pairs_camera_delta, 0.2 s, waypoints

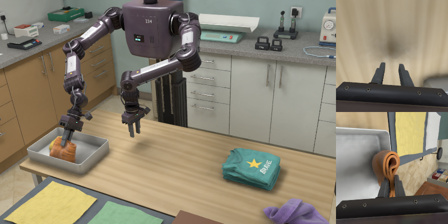R -461 143 1632, -27 95 -16, -38 -26 -89, 11. L -160 101 1780, 5 88 47, -62 40 -68, 32. Base. Camera 985, -5 -88 -47

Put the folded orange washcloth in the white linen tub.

R: position x=+13 y=+11 z=+30 rotation rx=+0.8 ry=+0.4 rz=-0.2 grip=-2 | L: position x=+0 y=+0 z=+0 rotation rx=+0.0 ry=+0.2 rz=+0.2 | base forward=+0 left=+0 turn_left=+0.0
